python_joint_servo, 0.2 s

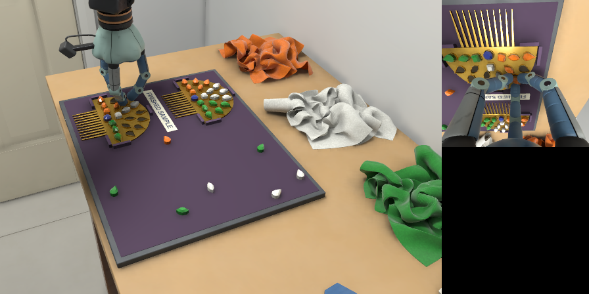R joints -38 47 77 -7 50 -16, 454 373 835, 0 0 -100, 53 85 0, 10, tips 0 -13 146, 11 6 146, -11 6 146. Torso joints 251. Base. Camera 278 -388 1335, 36 69 -63, 90 -43 3
arm.servo_j([-0.659, 0.821, 1.336, -0.125, 0.865, -0.283])
arm.gripper.move(0.010)
arm.move_thumb(0.000, -0.013, 0.146)
arm.move_index(0.011, 0.006, 0.146)
arm.move_middle(-0.011, 0.006, 0.146)
torso.move(0.251)
base.move(0.000, 0.000, 0.000)

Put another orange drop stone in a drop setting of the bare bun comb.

arm.servo_j([-0.659, 0.826, 1.336, -0.125, 0.860, -0.282])
arm.gripper.move(0.006)
arm.move_thumb(0.000, -0.012, 0.146)
arm.move_index(0.009, 0.006, 0.145)
arm.move_middle(-0.010, 0.006, 0.146)
